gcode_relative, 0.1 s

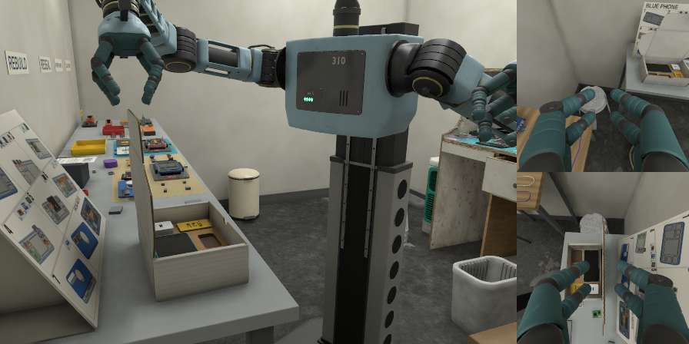R 603 -33 1129, 19 45 -87, 93 -36 1, 35, tips 18 -26 131, 19 25 131, -19 25 131, -19 -25 131. L 327 429 1095, 79 -22 -57, -27 -96 0, 20, tips 19 18 131, 19 -18 131, -19 -18 131, -19 18 131. Base. Camera 906 578 1166, -67 -69 -26, -72 70 0

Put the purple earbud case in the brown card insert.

T1 G91 G1 X-9.4 Y-20.8 Z-0.7 A-1.0 B0.1 C2.1 S69.0
T2 G91 G1 X0.0 Y0.0 Z0.0 A0.0 B0.0 C0.0 S19.5
